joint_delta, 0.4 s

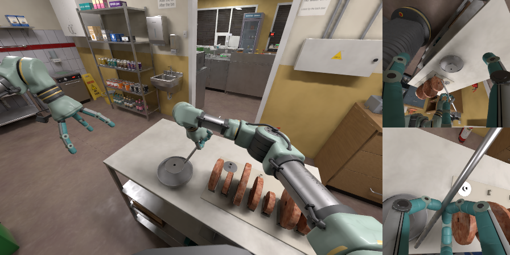R joints 82 9 -78 78 105 -142 -106, 625 -88 207, 35 -38 -86, -75 -67 -1, 6, tips 0 -18 133, 6 4 132, -6 4 132. L joints 109 53 -98 70 -99 115 22, 545 352 332, -1 -38 -93, 76 60 -25, 142, tips 0 82 147, 71 -41 147, -71 -41 147. Torso joints 436. Base. Camera 116 -2 649, 82 -4 -57, -5 -100 0

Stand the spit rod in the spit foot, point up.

R514473382600389482538494t500507496i491494492m509494491 B500500500
